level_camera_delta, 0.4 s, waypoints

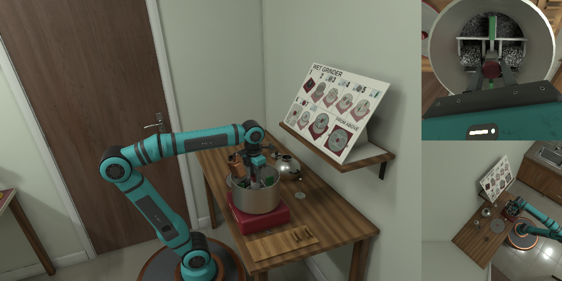R 110 716 1017, 0 100 0, 48 0 -88, 37. Camera 926, -5 45 89, 99 12 0

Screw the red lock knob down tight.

R500499500500483500510
